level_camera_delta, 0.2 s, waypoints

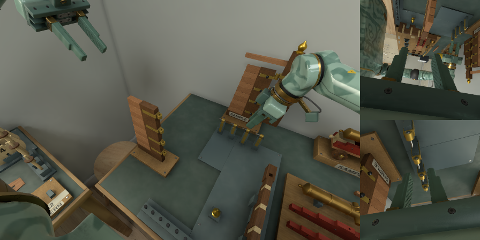R 239 364 352, -27 95 17, -55 -1 -84, 26. L -192 128 339, 59 71 -38, 54 0 84, 40. Base. Camera 486, 0 71 70, 100 0 0

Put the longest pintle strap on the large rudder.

R501511501500501499500 L500500500 B500500500
